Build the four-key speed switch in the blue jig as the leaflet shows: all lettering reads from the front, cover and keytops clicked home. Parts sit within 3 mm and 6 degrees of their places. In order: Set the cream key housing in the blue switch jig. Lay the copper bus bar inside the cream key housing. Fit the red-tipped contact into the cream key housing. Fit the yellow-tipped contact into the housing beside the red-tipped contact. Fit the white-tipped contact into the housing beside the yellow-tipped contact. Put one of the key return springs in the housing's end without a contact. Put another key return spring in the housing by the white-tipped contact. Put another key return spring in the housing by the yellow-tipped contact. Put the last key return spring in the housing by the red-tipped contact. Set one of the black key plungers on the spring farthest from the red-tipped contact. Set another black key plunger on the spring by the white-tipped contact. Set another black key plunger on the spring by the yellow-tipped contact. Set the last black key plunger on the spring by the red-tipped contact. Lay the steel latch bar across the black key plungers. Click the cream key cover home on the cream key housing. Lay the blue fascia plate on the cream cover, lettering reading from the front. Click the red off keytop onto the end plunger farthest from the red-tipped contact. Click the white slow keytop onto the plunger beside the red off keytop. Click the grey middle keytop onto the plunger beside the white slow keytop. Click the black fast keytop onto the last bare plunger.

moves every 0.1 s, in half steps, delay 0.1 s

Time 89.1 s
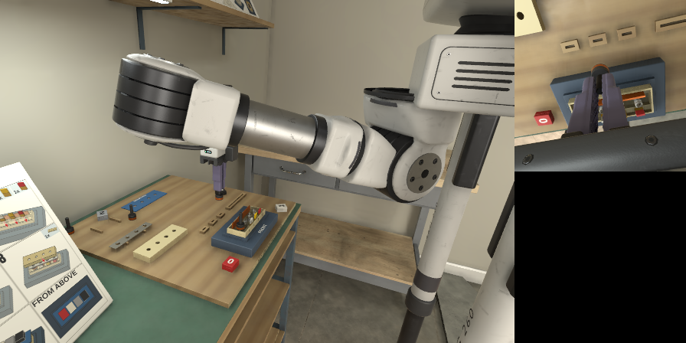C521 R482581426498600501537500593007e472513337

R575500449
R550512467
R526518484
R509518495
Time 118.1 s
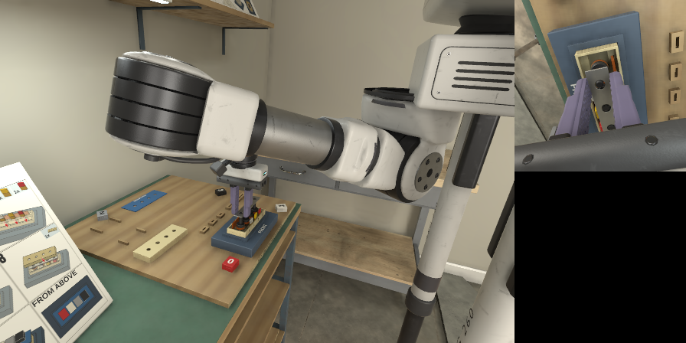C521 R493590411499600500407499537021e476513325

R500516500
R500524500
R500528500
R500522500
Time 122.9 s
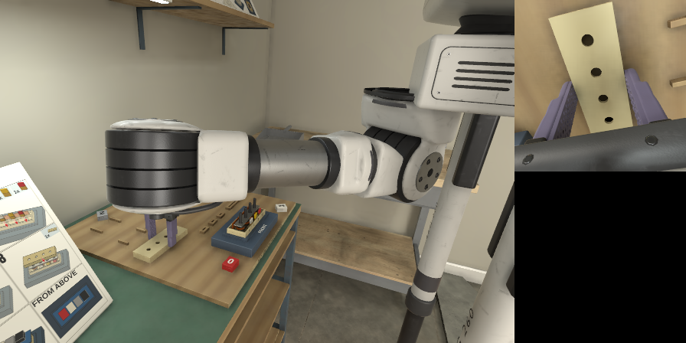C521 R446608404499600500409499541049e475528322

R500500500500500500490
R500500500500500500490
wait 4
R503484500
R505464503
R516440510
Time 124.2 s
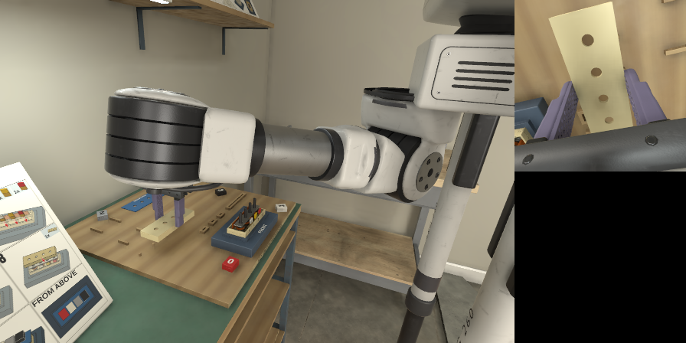C521 R454592408499600500408499540049e476518323

R592468549500496500500
R593474550
R593476550500496500500
R581482545
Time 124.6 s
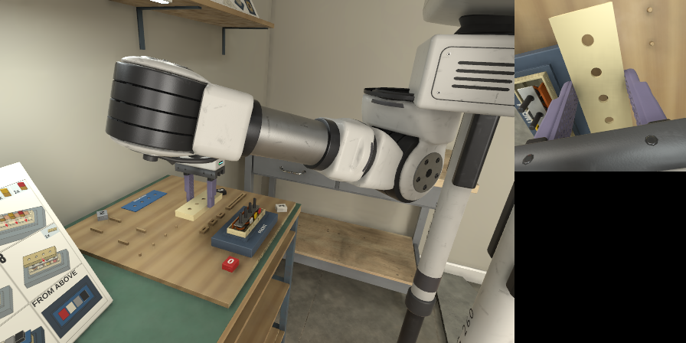C521 R470586417498600500408499538049e474514329

R567492538
R546502524
R527508514
R512508505
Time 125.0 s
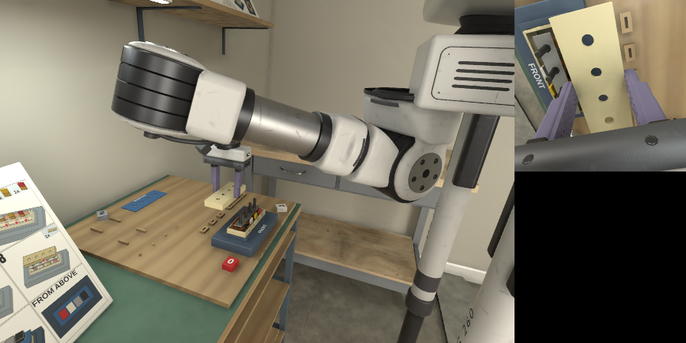C521 R484584425498600500407499537049e472511338

R504508502
hold
hold
hold
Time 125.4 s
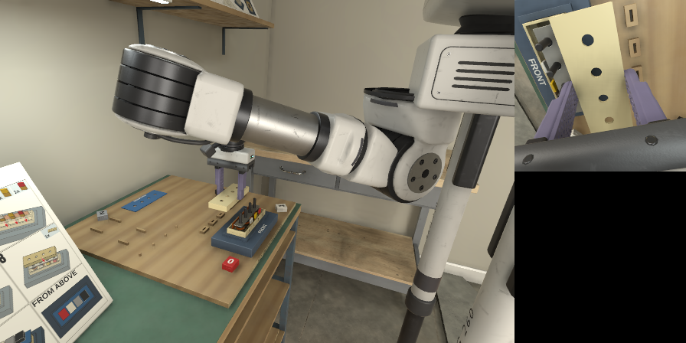C521 R485586426499600500407499537049e472512339

R515500496502500499500e499508493
R531500487
R548500479
R553498477
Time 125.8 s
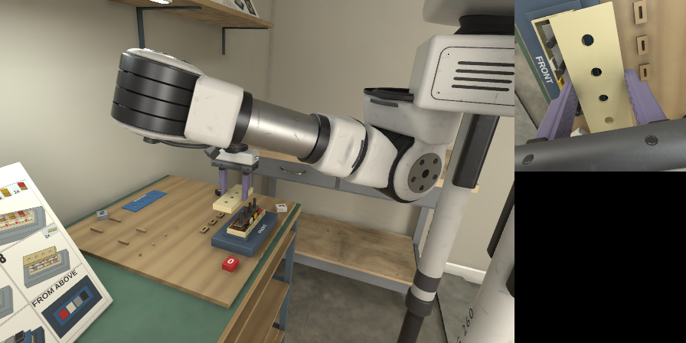C521 R490586424499600501407499537049e472512337

R544500482
R528502490
R512506495
R504506499
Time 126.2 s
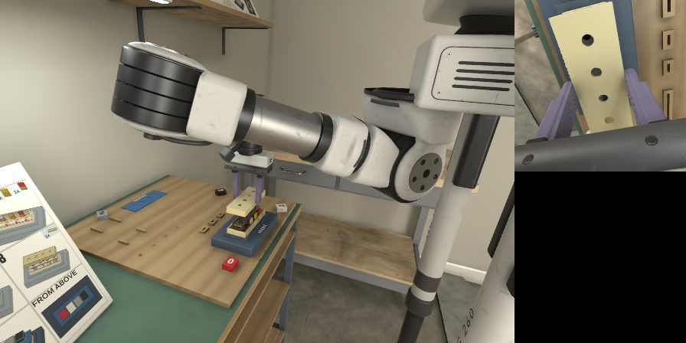C521 R497586422499600501407499537049e473511336

R502508499
R500506500
R500506500
R500506500
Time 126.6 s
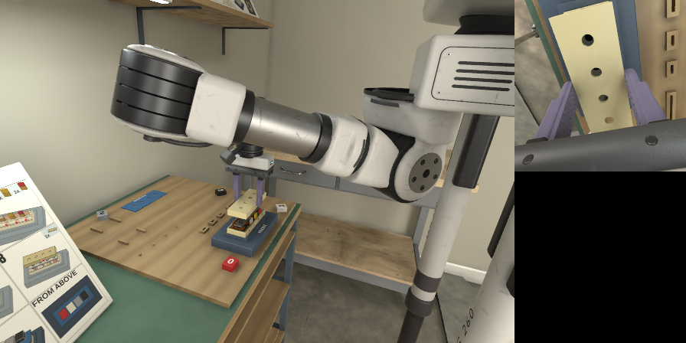C521 R497587421499600501407499537049e472512336

R500504500
hold
hold
R500508500
R500516500
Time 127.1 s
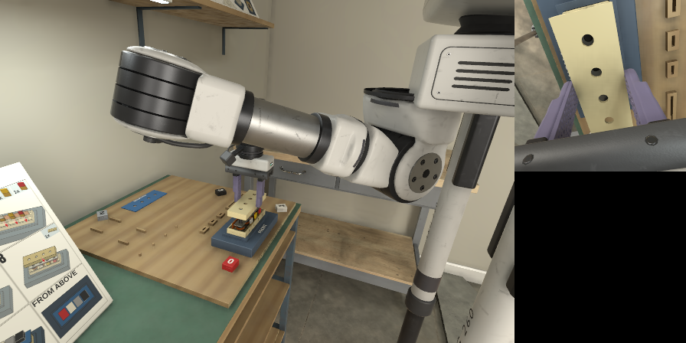C521 R497588421499600501407499537049e472512337

R500524500
R500528500
R500528500
R500526500
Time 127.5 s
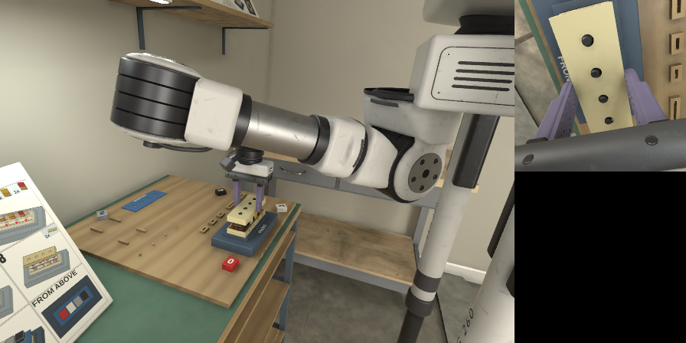C521 R497593421499600501407499537049e471515338

R500518500
R500512500
hold
hold
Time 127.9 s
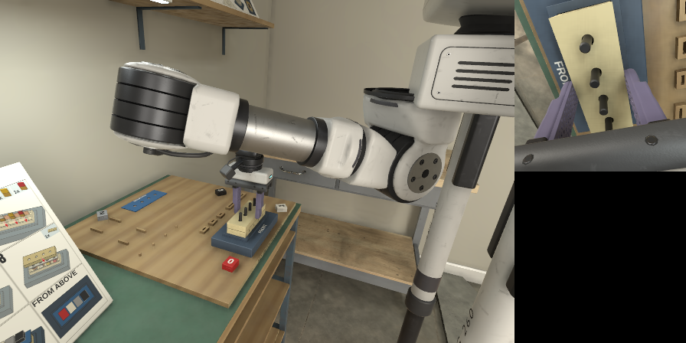C521 R497596422499600501407499537049e471516338

R500512500
R500520500
R500526500
R500530500
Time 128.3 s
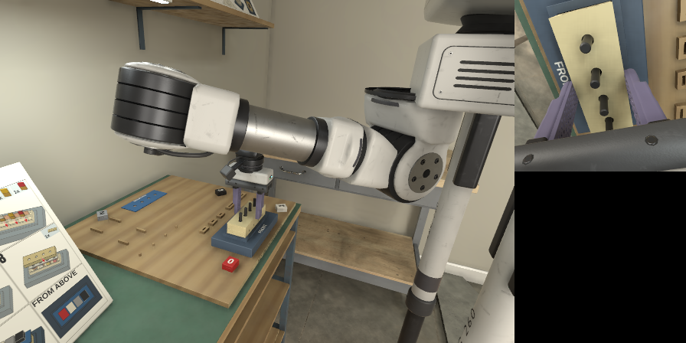C521 R497597422499600501407499537049e471516339

R500532500
R500530500
R500518500
R500504500
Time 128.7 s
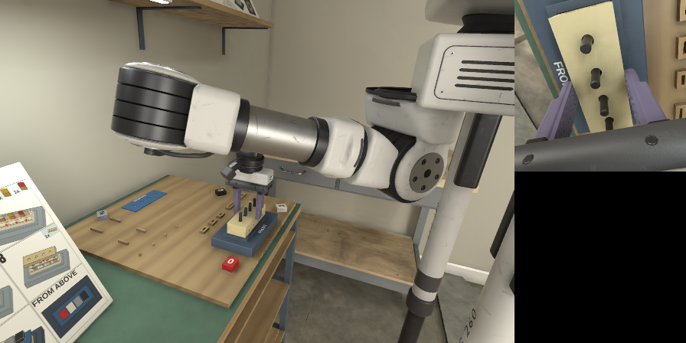C521 R497597422499600502407498537049e471516338

R500502500
hold
R500502500
hold
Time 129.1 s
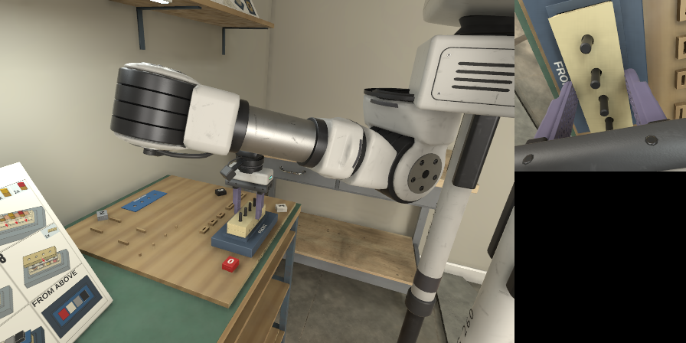C521 R497597422499600501407498537049e471516338

hold
R500502500499500498510
R500502500499500498509
hold
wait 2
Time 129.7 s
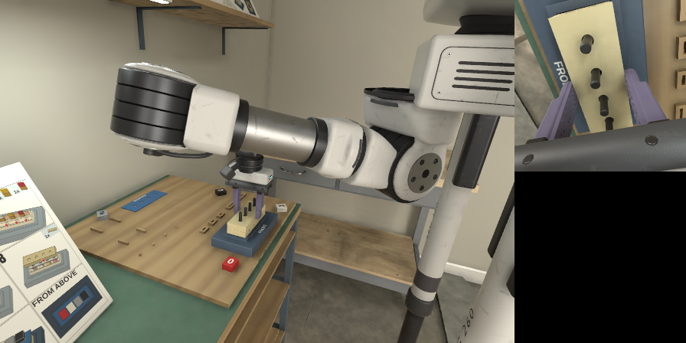C521 R497597422499600501407499537056e471516338

hold
hold
hold
hold
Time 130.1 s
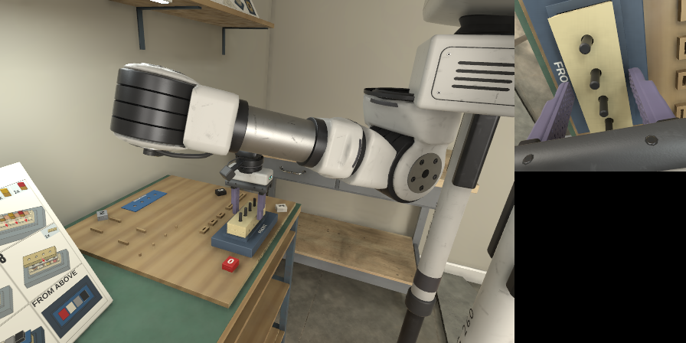C521 R497597422500600501407499537058e471516338

hold
hold
hold
R500484500500498500500
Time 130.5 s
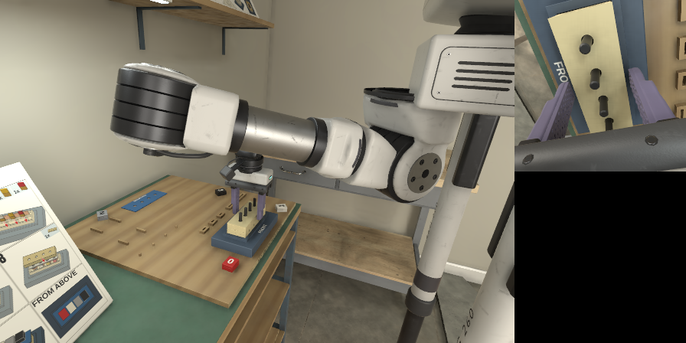C521 R497597422500600501407499537058e471516338

R496466501500496500500
R477446506500482500500
R454442517500464500514
R430462529498436501500
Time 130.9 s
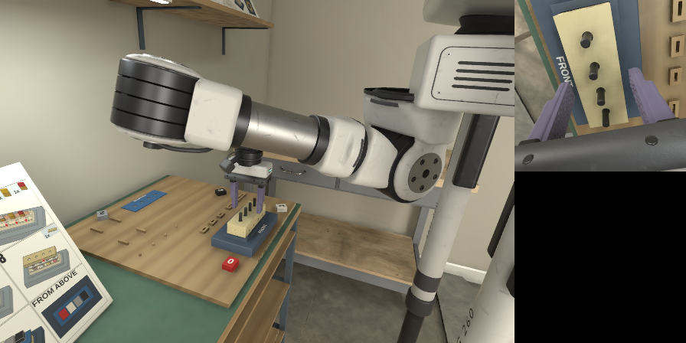C521 R495591422499600501405499533058e472513337

R418490536497412500500
R412510538497400500500
R414514540500398500500
R416516540500396503500
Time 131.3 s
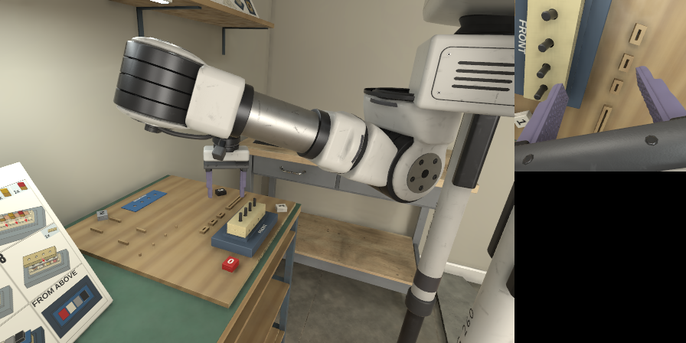C521 R480586428500600500402500478072e472510341

R416516540500396503500
R418516542498396501500
R418516542500398500500
R419516543501398502500
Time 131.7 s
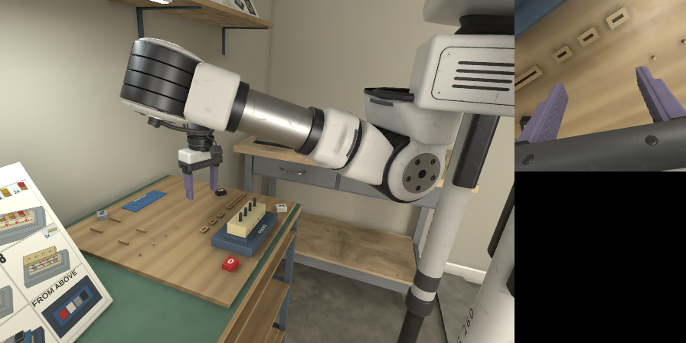C521 R461590437501600499449500414072e470511352

R417514544500398503500
R417514544500396503500
R419514546500396503500
R416516546500396503500
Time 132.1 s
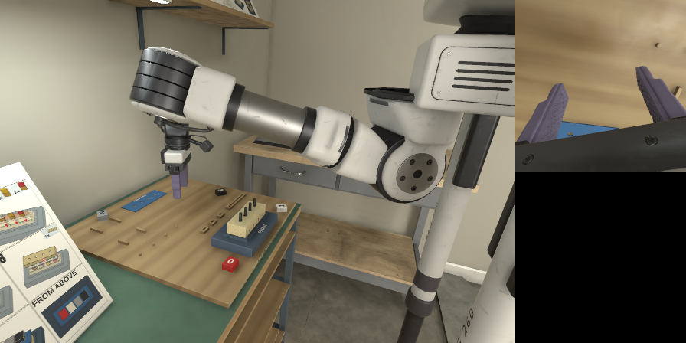C521 R444593445501600500519500402072e469513364

R414516547498398501500
R411518550501400502500
R408520552501408502500
R417530547500430503500
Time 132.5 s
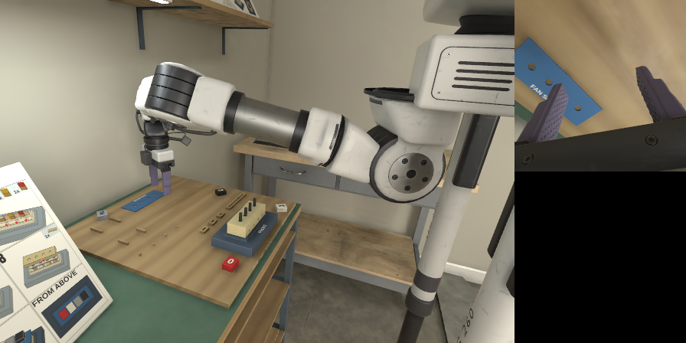C521 R427596455501600500578499438072e469521380

R436542539500456503500
R463542525500480503500
R483532511
R497518503
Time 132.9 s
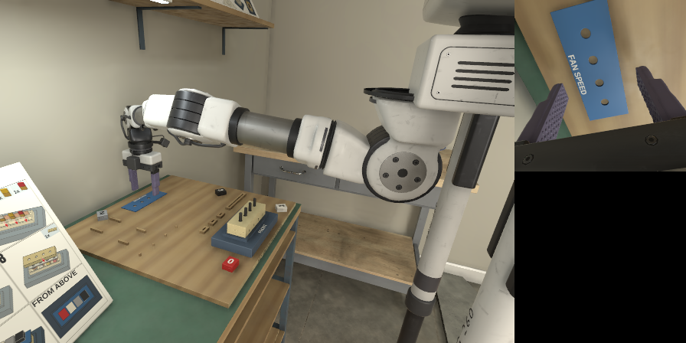C521 R415604461501600500593499462072e472530393

R500510500
R500506500
hold
hold
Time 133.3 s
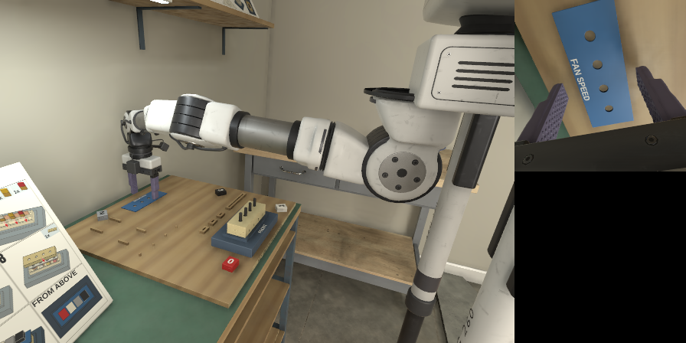C521 R415606461500600500592500462072e472531393

hold
R502504499
R502510499
R502516499
R500518500
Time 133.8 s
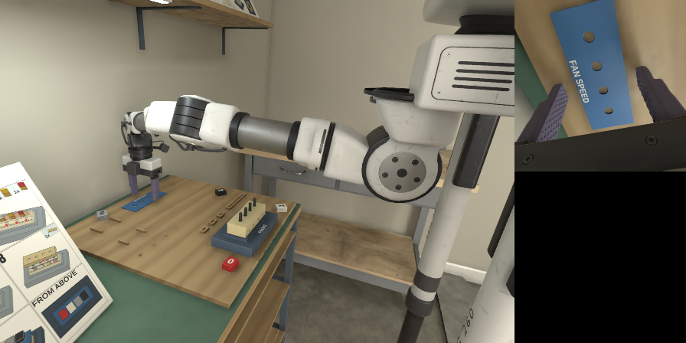C521 R416607461500600500592500462072e472532393

R500516500
R500512500
hold
hold
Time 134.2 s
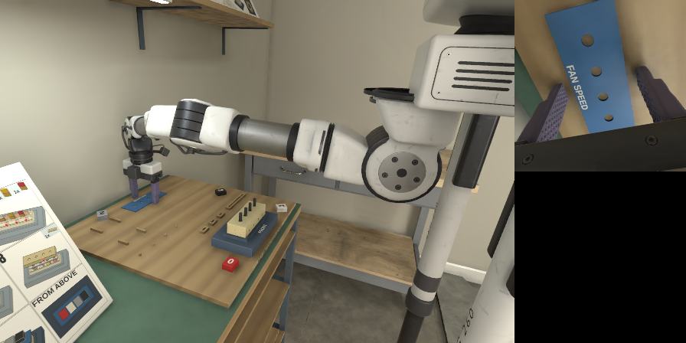C521 R416610461500600500592500462072e472533393

hold
R500500500500498500479
hold
R500500500500500500500
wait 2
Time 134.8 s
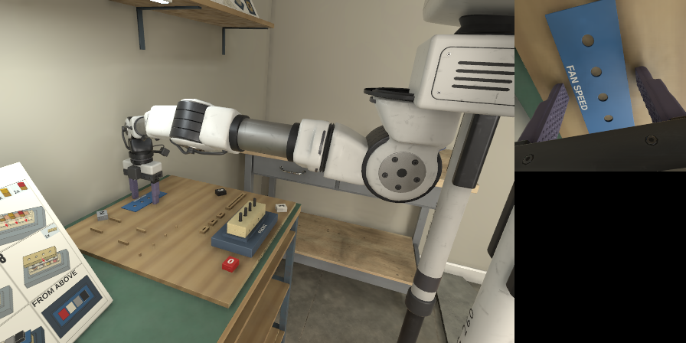C521 R416610461500600500593500462057e472533393

hold
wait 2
R502482499500502500500
R506460495500510500500
R524436485500534500500
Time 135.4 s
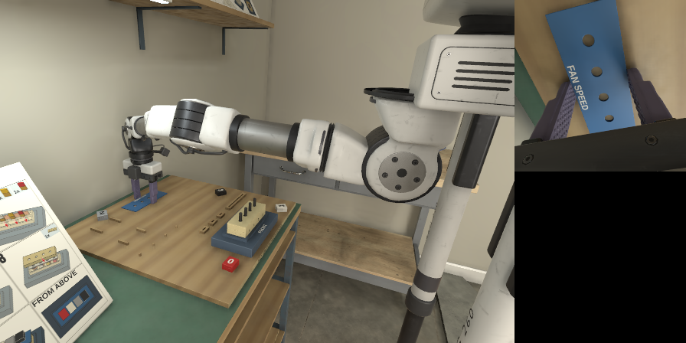C521 R416609461500600500592500462055e472533393

R548428473499562498500
R563436464500586497500
R569456459500600497500
R574474458500606497500
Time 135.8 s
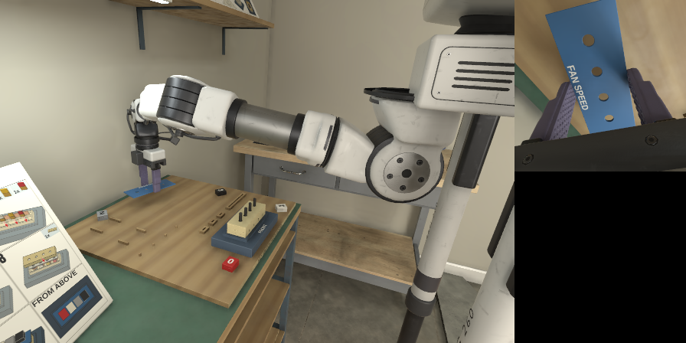C521 R425595456500600500565500424055e469519377

R575482456499606498500
R575486456499608498500
R575488456499608498500
R575490459500608497500
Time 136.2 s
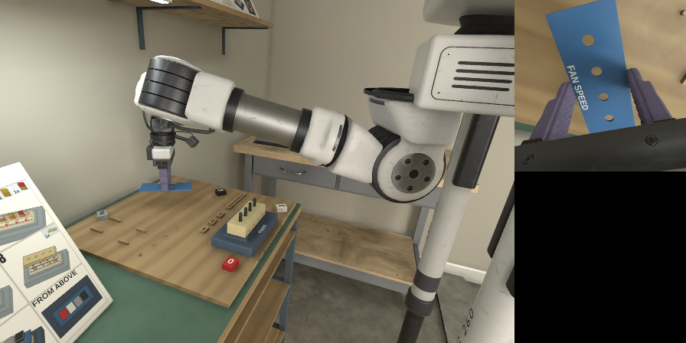C521 R440591447499600500497500400055e469513363

R575490459500606497500e500498440
R574490460500606497500
R574488460499608498500
R573488463499608498500
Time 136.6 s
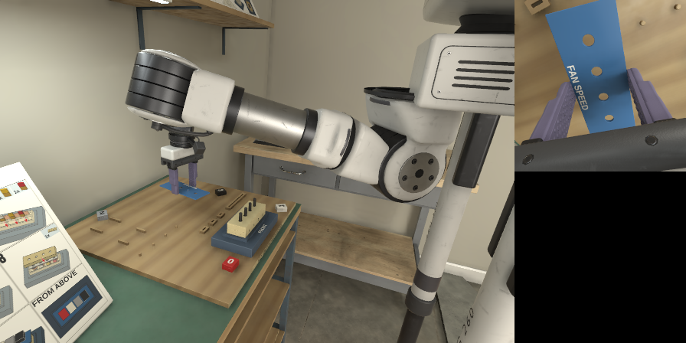C521 R455589439500600500430500429055e469512351

R573488463499606498500
R576488463500606497500
R576488463502604499500
R577492465502588499500
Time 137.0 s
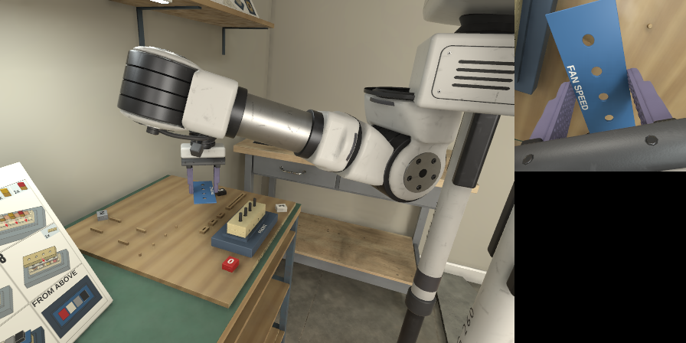C521 R470586432499600500400499496055e471512343

R573496466500568500500
R555504476499540498500
R533508486499518498500
R515512496
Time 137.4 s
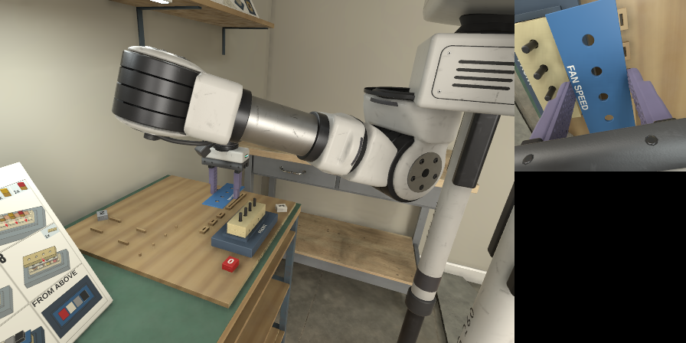C521 R483586427499600500407499537055e472512339

R503510500
hold
hold
hold
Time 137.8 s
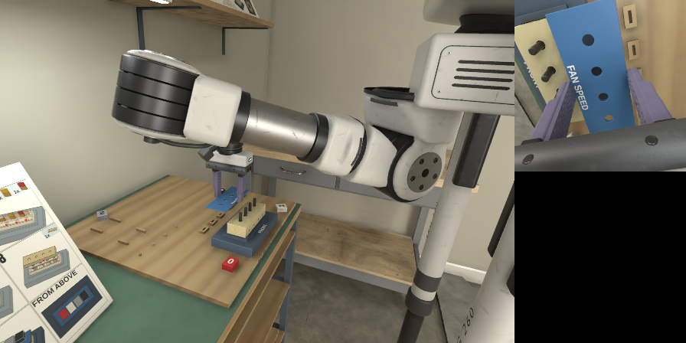C521 R484588426499600500407499537055e471513339

R516500494
R533500486
R552498478
R558498476
R548500479
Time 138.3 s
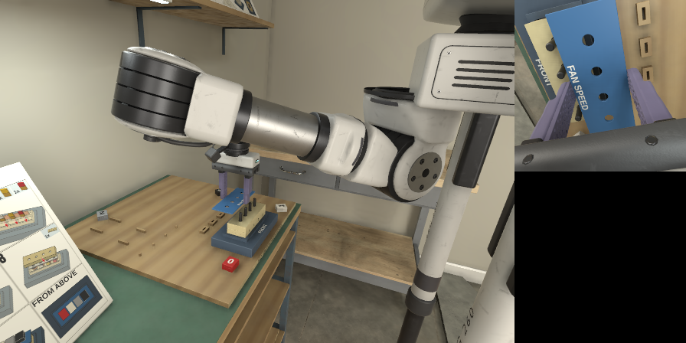C521 R492587424499600500407499537055e472511338

R528504487
R512506495
R504506499
R502506499
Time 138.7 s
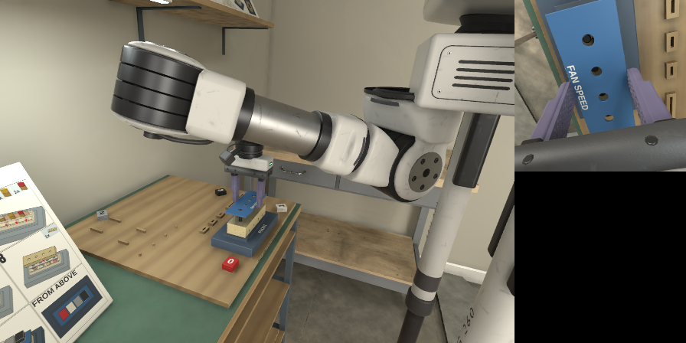C521 R497588422499600500407499537055e472511337

R502506499
R500508500
R500506500
hold
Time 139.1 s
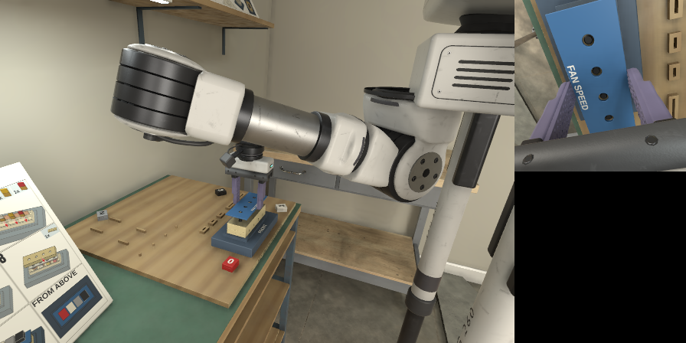C521 R497590421499600500407499537055e472512337

hold
R500508500
R500516500
R500522500
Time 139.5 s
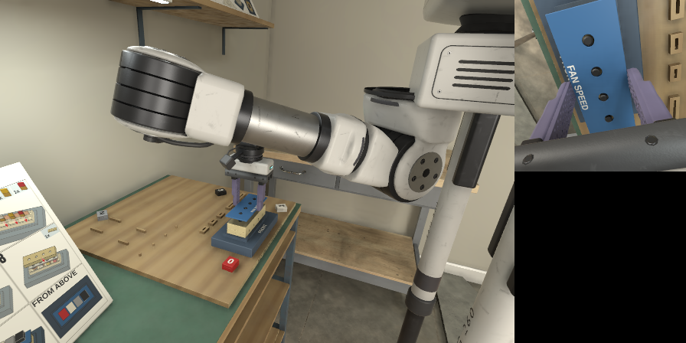C521 R497591421499600500407499537055e472513338

R500522500
R500516500
R500510500
hold
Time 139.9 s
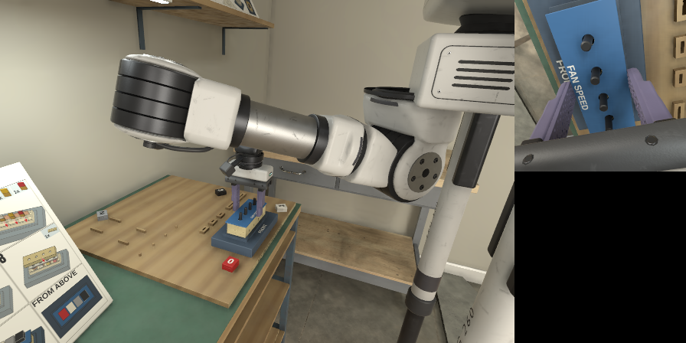C521 R497595421499600500407499537055e471514338

hold
hold
R500502500498500501510
R500502500498500501508
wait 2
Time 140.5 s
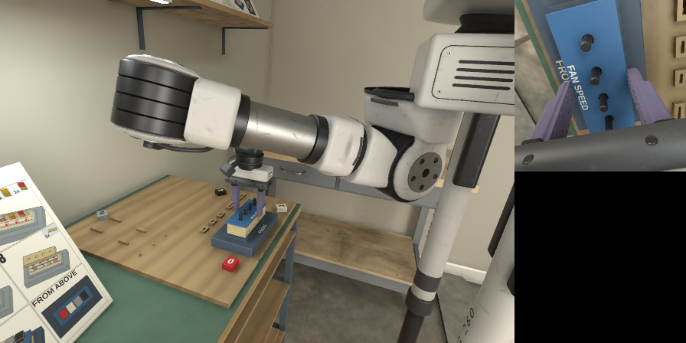C521 R497595421499600500407499537059e471514338

hold
hold
hold
hold
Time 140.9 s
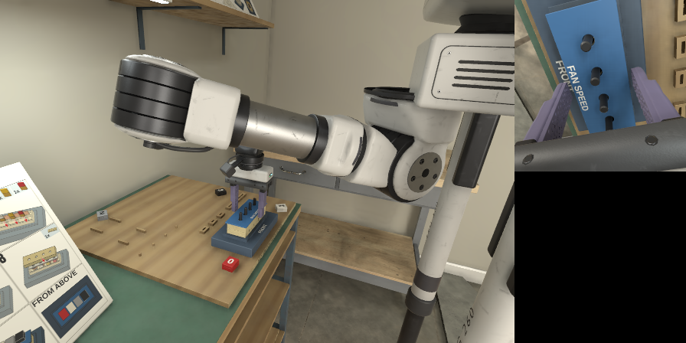C521 R497595421499600500407499537063e471514339

hold
hold
hold
hold
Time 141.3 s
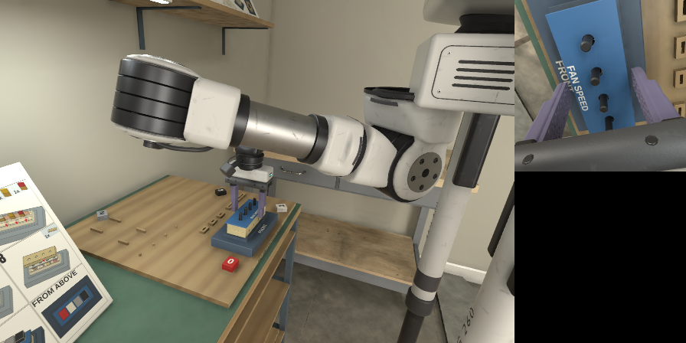C521 R497595421499600500407499537063e471514339

R501486494500498500500
R499474486500492500500
R493470459500468500500
R486476436500440500485
R484484420502416499500
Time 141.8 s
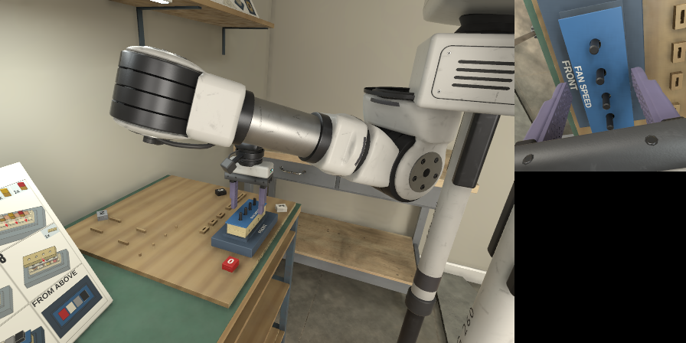C521 R496590416499600500403499523063e475510329

R481490417500406500500e551480401
R481496417500402500500e556488407
R481502420500402500500e553516410
R479514424500402500500e550530415
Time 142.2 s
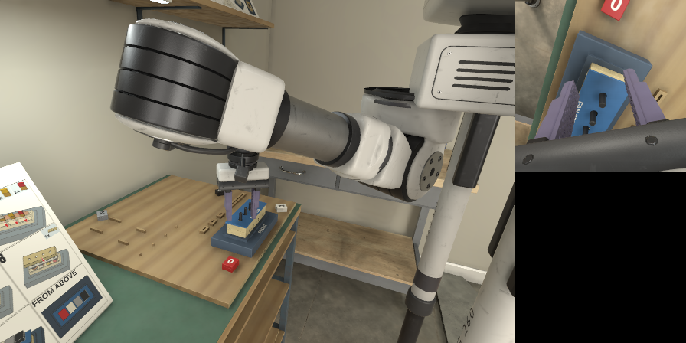C521 R493589399499600500409499460048e486509310

R480530431500406500500e545526432
R484546449497422500500e528516459
R492554468497442500500
R496546485498468501500
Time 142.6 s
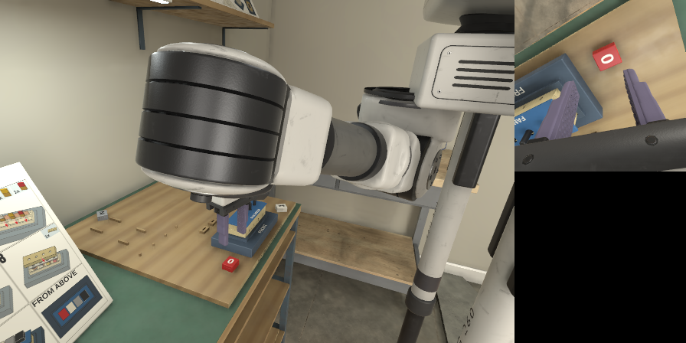C521 R489595387499600500448500415048e493514300

R499532496
R500516500500498500500
R500508500
hold
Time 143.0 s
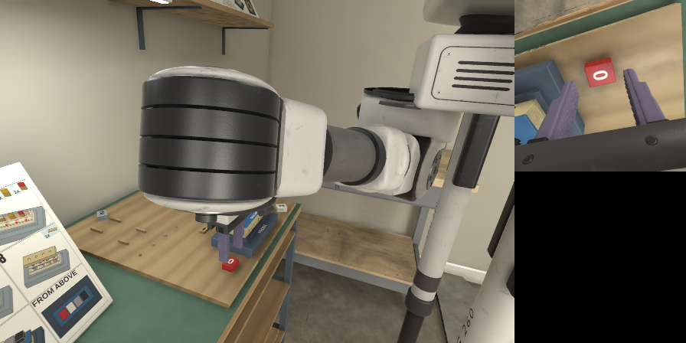C521 R489601386499600500456499410048e492516300

R500502500
hold
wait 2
R500506500
R500514500
